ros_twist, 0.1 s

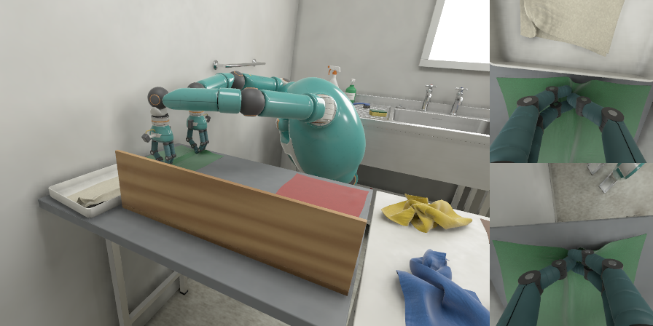R 559 146 14, -1 0 -100, -79 62 1, 0, tips 0 -2 141, 12 3 143, -12 7 144. L 682 297 15, 0 0 -100, 78 -62 0, 0, tips 0 2 142, 12 -8 145, -12 -3 143. Base. Camera 576 1266 425, -18 -91 -38, -98 17 5

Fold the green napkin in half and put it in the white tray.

right_twist: {linear: {x: 0.000, y: 0.000, z: 0.005}, angular: {x: 0.00, y: 0.00, z: 0.00}}
right_gripper: {position: 0.000}
right_thumb: {thumb_x: 0.000, thumb_y: 0.000, thumb_z: 0.000}
right_index: {index_x: 0.000, index_y: 0.000, index_z: 0.000}
right_middle: {middle_x: 0.000, middle_y: 0.000, middle_z: 0.000}
left_twist: {linear: {x: -0.002, y: -0.006, z: 0.006}, angular: {x: 0.00, y: 0.00, z: 0.00}}
left_gripper: {position: 0.000}
left_thumb: {thumb_x: 0.000, thumb_y: 0.000, thumb_z: 0.000}
left_index: {index_x: 0.000, index_y: 0.000, index_z: 0.000}
left_middle: {middle_x: 0.000, middle_y: 0.000, middle_z: 0.000}
cmd_vel: {linear: {x: 0.000, y: 0.000}, angular: {z: 0.00}}
